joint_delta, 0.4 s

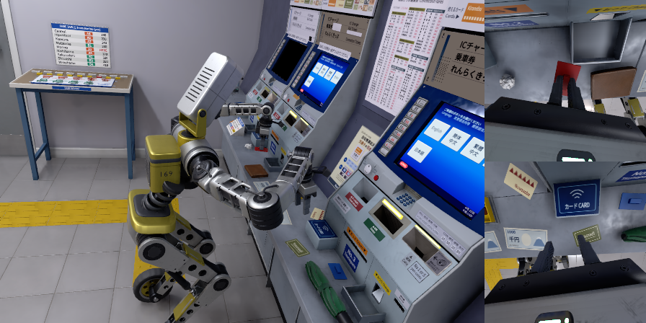R joints 134 77 -116 123 -81 91 -136, 374 -320 133, 20 0 -98, 0 -100 0, 47. L joints 90 50 -79 87 90 -101 11, 495 285 84, 0 0 -100, -42 -91 0, 11. Torso joints 238. Base. Camera -252 -1137 778, 37 82 -44, 93 -36 11

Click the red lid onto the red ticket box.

R500500500499501501500500 L514374491496514506675497 T499 B500500500
